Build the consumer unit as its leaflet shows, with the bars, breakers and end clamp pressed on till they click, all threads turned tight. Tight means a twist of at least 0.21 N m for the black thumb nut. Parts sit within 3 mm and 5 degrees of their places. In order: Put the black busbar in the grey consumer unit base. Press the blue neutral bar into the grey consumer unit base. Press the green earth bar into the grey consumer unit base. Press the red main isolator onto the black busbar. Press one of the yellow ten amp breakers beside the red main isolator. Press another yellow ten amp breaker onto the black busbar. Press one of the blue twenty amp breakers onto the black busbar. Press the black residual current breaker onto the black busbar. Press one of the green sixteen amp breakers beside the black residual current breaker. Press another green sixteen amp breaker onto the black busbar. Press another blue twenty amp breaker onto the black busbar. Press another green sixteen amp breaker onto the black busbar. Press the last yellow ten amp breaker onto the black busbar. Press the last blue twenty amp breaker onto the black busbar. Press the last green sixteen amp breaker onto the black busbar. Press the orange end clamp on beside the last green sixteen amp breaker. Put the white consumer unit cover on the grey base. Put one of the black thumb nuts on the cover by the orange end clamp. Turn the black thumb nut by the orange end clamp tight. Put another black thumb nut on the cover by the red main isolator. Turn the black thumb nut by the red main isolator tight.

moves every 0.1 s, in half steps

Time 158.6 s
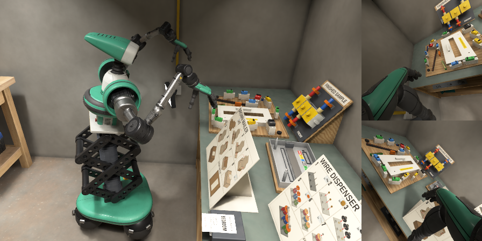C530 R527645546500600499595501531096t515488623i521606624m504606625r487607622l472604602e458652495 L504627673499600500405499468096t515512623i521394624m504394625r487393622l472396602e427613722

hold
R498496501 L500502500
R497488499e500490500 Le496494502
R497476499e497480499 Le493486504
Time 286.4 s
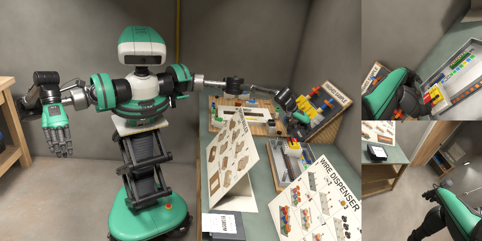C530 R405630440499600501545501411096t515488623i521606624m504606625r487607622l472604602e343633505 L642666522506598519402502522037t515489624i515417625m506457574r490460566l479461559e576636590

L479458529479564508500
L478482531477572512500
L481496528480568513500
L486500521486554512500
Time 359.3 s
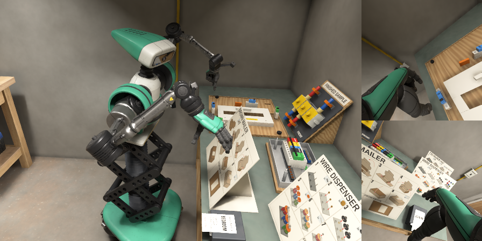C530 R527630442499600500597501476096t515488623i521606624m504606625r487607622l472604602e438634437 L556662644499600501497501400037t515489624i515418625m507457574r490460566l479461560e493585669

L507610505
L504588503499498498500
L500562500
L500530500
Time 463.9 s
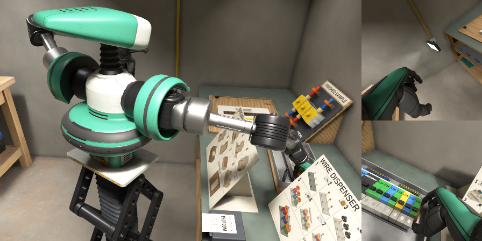C530 R635690471504597523598501482033t515513625i516578626m506544564r490543557l478541551e563598409 L439625578500600500501500400038t515490624i516417626m507456574r490459566l479461559e356557537

Ri499504500m500499507r500497505l500499503
R499496498m500500506r500498506l500500502
R498482496r500500503l501500502
R500462496r500501503
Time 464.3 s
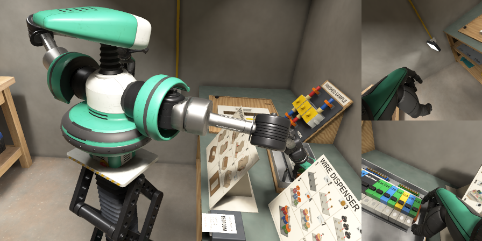C530 R635689471504597523598501482038t515510625i515583626m506543573r490541564l478539556e563597408 L439625578500600500501500400038t515490624i516417626m507456574r490459566l479461559e356558537

R500434496m500500501r500500502l500500502
R501414497l500500502
R499406498
R500410500l500500502
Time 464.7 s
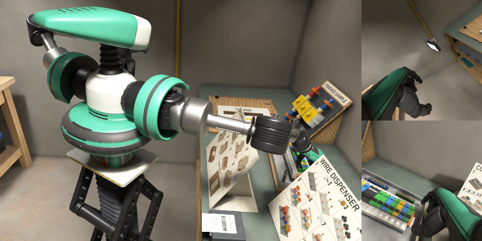C530 R635676470504597523598500482038t516510625i515583626m506543574r490541565l478539558e560594400 L439625578500600500501500400038t515490624i516417626m507456574r490459566l479461559e356557537

R500430500
R501454502
R501478502l501500500
R500492500
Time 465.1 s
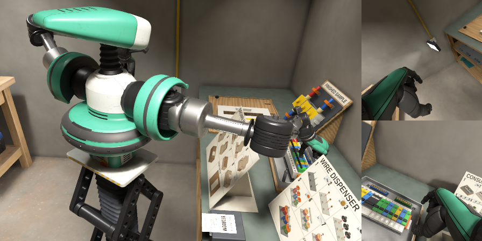C530 R635663470503597523598501482038t516510625i515583626m506543574r490541566l478539560e559593397 L439625578500600500501500400038t515490624i516417626m507456574r490459566l479461559e356557537

hold
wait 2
Rt499498500i501503500m500500504
Rt499491500i503511500m499504522
Rt500483500i506516500m498527543
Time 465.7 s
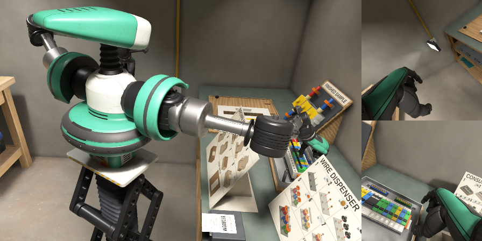C530 R635662470503597523598501482042t515507625i516587626m506543581r490541566l479539559e559593397 L439625578500600500501500400038t515490624i516417626m507456574r490459566l479461559e356557537

Rt500481499i506516499m500552545
Rt500486498i506513498m501556527
Rm502536507
Rm501517500
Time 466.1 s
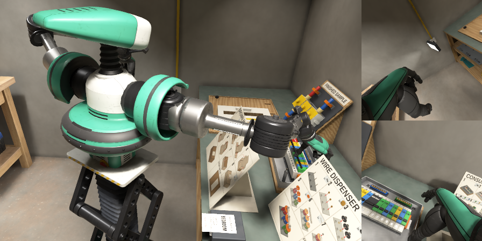C530 R635663470503597523598501482096t515489623i523604625m506596626r490541566l479539559e559593397 L439625578500600500501500400038t515490624i516417626m507456574r490459566l479461559e356558537

hold
R499500503500498500500t500503501i500497501m500496500
R493498513497484504500t500508502i500492502m500488500
R486498525494464505500t500513501i500489501
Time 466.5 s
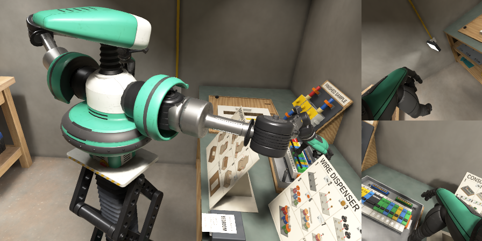C530 R634663471502597523599502486096t515490624i524603625m506599625r490541566l479539559e559593397 L439625578500600500501500400038t515490624i516417626m507456574r490459566l479461559e356558537

R475498540490442507500t500513501i500488500m500495500
R466500553487426509500t500503500m500495500
R463500559484418508500t500503500e514490531
R461498565483416506500t500505500e518490545
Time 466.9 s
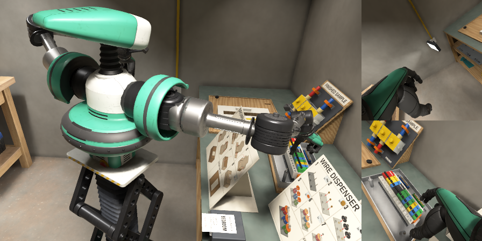C530 R628663480487598511594509533076t515500625i524591625m506591625r490541566l479539559e561593401 L439625578500600500501500400038t515490624i516417626m507456574r490459566l479461559e356557537

R460496563481414503500t501520500i499493501m500492500r500500498l500500498e516490550
R458502562480414501500t500501500i500499500m501500500r500500501l500499500e516498557
R458500562481414498500i500501500m500502500l500500501e513496561
R458500559482418496500m500504500l500500501e512496563
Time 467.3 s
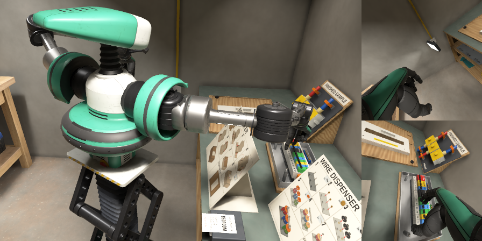C530 R619663492485598490559517579066t515507625i524589626m507589625r490540566l479539559e564591412 L439625578500600500501500400038t515490624i516417626m507456574r490459566l479461559e356557537

R465498547486434494500
R473502532489452497500
R486498516495474498500
hold
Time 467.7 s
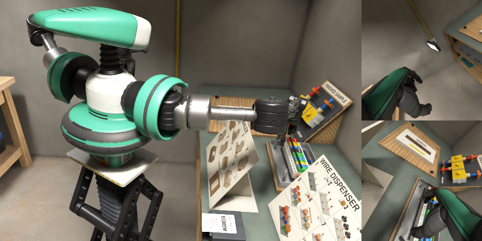C530 R614663499493597478528523593071t515504625i524590626m506590625r490541566l479539560e565591421 L439625579500600500501500400038t515490624i516417626m507456574r490459566l479461559e356557536

hold
hold
R500500500
hold
B503502501
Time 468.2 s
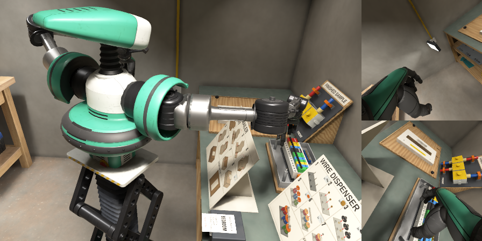C530 R614663499494597478527523593071t515504625i524590626m506590625r490541566l479539560e565591421 L439625578500600500501500400038t515490624i516417626m507456574r490459566l479461559e356557536

B509505502
B517509504
B524513505
B529517507
